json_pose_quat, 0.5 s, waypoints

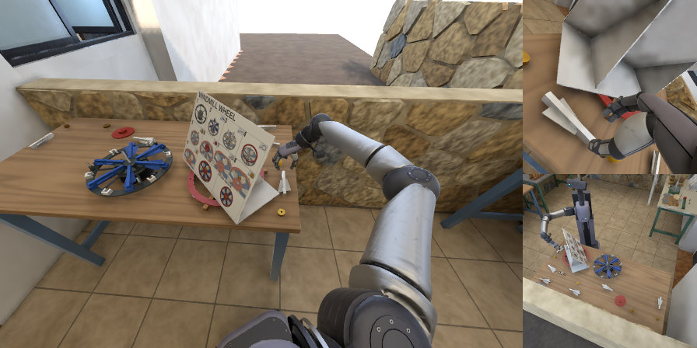R 527 -333 71, 0 0 -100, 48 88 0, 38, tips 12 13 105, 20 65 105, 5 65 105, -9 34 55. Base. Head -26 46. Camera 124 -38 537, 63 -30 -72, -43 -90 0
{"arm": {"position": [0.527, -0.333, 0.071], "rotation": [0.002, -0.249, -0.968, 0.000], "gripper": 0.038, "thumb": [0.012, 0.013, 0.105], "index": [0.020, 0.065, 0.105], "middle": [0.005, 0.065, 0.105], "ring": [-0.009, 0.034, 0.055]}, "base": [0.000, 0.000, 0.000], "head": [-0.448, 0.798]}

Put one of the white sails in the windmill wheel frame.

{"arm": {"position": [0.527, -0.332, 0.039], "rotation": [0.000, -0.248, -0.969, 0.000], "gripper": 0.028, "thumb": [0.012, 0.019, 0.105], "index": [0.020, 0.060, 0.105], "middle": [0.005, 0.060, 0.105]}, "head": [-0.447, 0.798]}
